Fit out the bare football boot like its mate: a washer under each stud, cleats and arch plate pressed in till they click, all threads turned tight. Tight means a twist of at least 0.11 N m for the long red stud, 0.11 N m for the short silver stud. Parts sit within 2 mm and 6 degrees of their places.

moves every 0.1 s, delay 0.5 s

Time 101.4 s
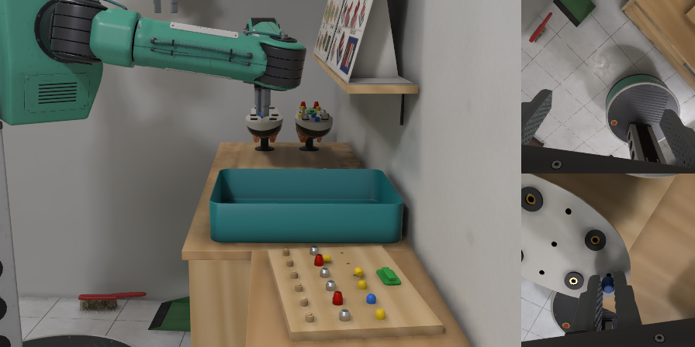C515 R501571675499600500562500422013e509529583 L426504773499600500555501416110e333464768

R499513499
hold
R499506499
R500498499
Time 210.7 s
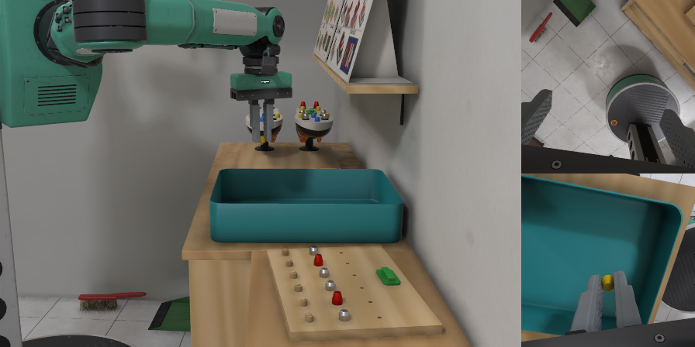C515 R499563567501600500407501464013e456507488 L426504772499600500555501416110e334464768

R503497564501487500500e549518565
R505499563501489500500e541512566
R506499563500491500500
R506499562500493500500e528506565
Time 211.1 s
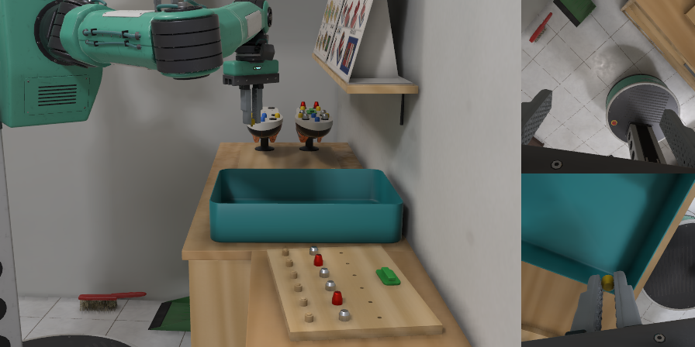C515 R495560595500600500420500440013e483519507 L426504772499600500555501416110e333464768

R505499562501495500500e522495562
R506500562501497499500e517494561
R507499563
R507499562
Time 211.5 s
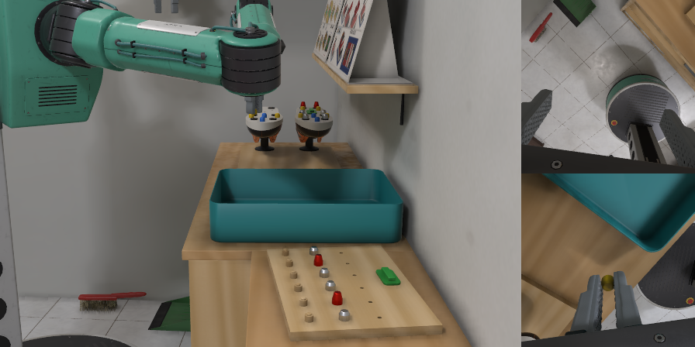C515 R497559624500600500433500426013e502526537 L426504772499600500555501416110e333465768

R507500562501501500500e504487559
R507500562501503500500e500484559
R508498561501504499500e495491560
R508499561501506499500e491494559
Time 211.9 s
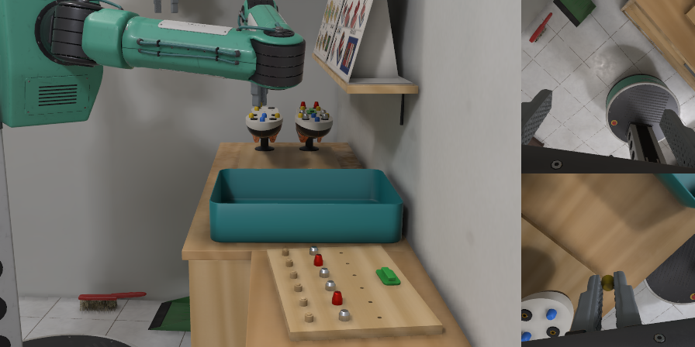C515 R500559652500600499438499421013e510524565 L426504772499600500555501416110e333465768

R508500561501507500500
R508500562501507500500
R508501560501506499500
R508507552501502499500
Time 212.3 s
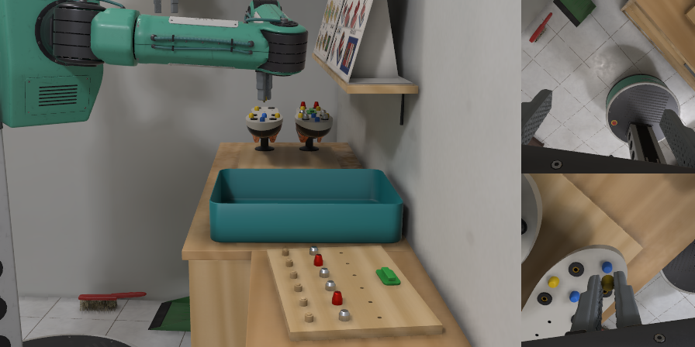C515 R503558680499600499436499423013e510519592 L426504773499600500555501416110e333464768

R507513541501498499500
R504518522501497499500
R503519506
R503512498
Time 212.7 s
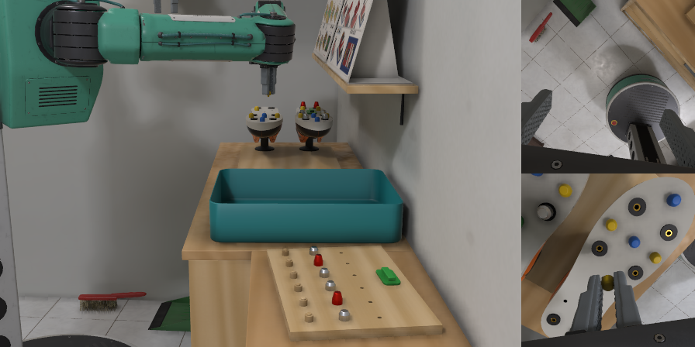C515 R506559709499600499430498429013e501517619 L426504773499600500555501416110e333465768

R501503497501500500500
R500500498
hold
hold
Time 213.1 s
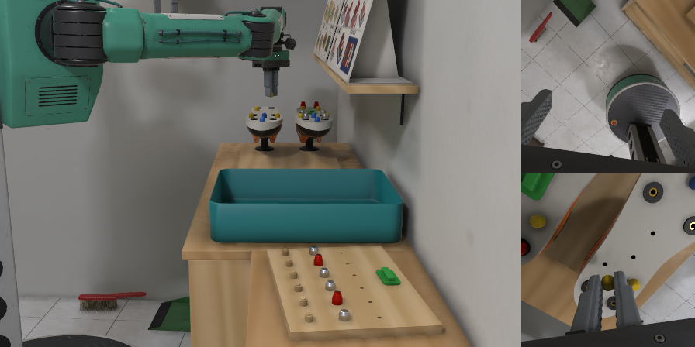C515 R507565724500600499431499428013e494518632 L425504773499600500555500416110e333465768

hold
R500499497
R501499496
hold
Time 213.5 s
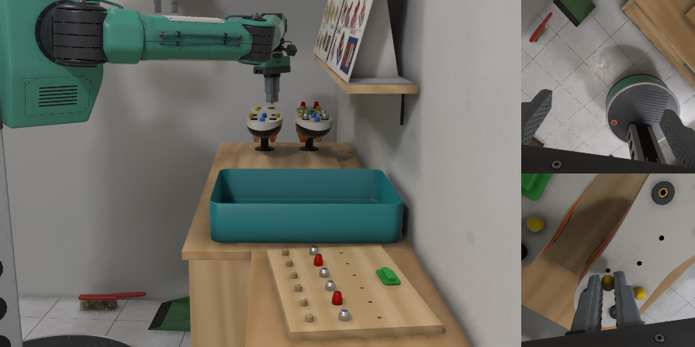C515 R508567724500600500431500428013e495519631 L426504772499600500555501416110e333465768

hold
hold
R499506499
R499511499
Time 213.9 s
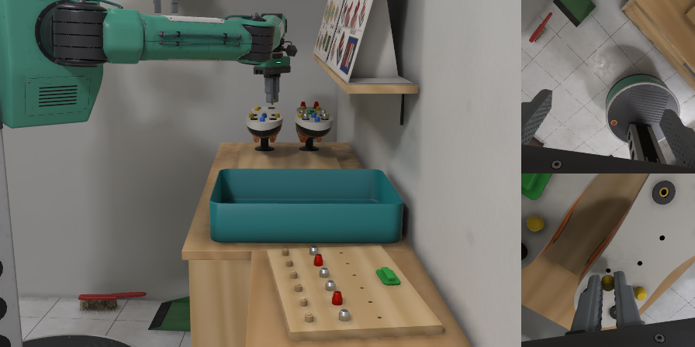C515 R508567724500600500431500428013e495519631 L426504773499600500555501416110e333465768

R499511499
R500507499
R500508498
R499511498
